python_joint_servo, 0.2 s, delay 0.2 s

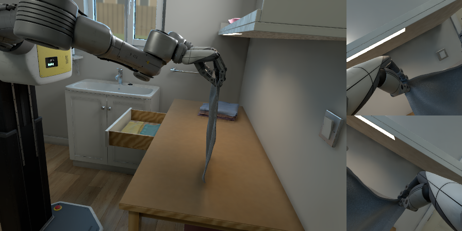R joints 83 56 -90 107 11 -57 107, 785 -113 1223, 56 14 -82, 82 1 57, 0, tips 17 42 135, 26 54 136, 9 54 136, -12 51 132. L joints 51 34 -39 106 8 -68 63, 783 107 1222, 56 -19 -81, -83 0 -56, 0, tips 17 -39 135, 25 -55 136, 8 -54 137, -11 -52 132. Torso joints 834. Base. Camera 735 -912 1363, -11 94 -33, 99 14 8
right.servo_j([1.457, 0.979, -1.563, 1.872, 0.187, -0.995, 1.862])
right.gripper.move(0.000)
right.move_thumb(0.017, 0.042, 0.135)
right.move_index(0.026, 0.054, 0.136)
right.move_middle(0.009, 0.054, 0.136)
right.move_ring(-0.012, 0.051, 0.132)
left.servo_j([0.897, 0.600, -0.688, 1.848, 0.132, -1.186, 1.105])
left.gripper.move(0.000)
left.move_thumb(0.017, -0.039, 0.135)
left.move_index(0.025, -0.055, 0.136)
left.move_middle(0.008, -0.054, 0.137)
left.move_ring(-0.011, -0.052, 0.132)
torso.move(0.834)
base.move(0.000, 0.000, 0.000)

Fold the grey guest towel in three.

right.servo_j([1.449, 0.975, -1.559, 1.863, 0.170, -0.993, 1.867])
right.move_thumb(0.022, 0.078, 0.117)
right.move_index(0.019, 0.033, 0.126)
right.move_middle(0.005, 0.043, 0.129)
left.servo_j([0.894, 0.597, -0.688, 1.842, 0.120, -1.174, 1.108])
left.move_thumb(0.021, -0.078, 0.117)
left.move_index(0.019, -0.034, 0.126)
left.move_middle(0.005, -0.041, 0.130)
left.move_ring(-0.011, -0.053, 0.132)
